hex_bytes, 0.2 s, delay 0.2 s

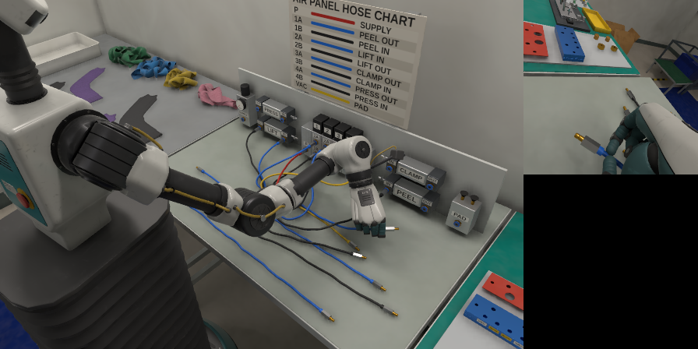R 240 802 726, 20 98 0, 3 0 -100, 0, tips 16 34 107, 19 49 108, 7 45 62, -10 43 55, -22 42 51. Base. Camera 854, -5 63 78, 100 7 0

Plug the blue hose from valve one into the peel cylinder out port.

800800800800800800FFF8008008008008008008008008008008008008008008007E18148BA
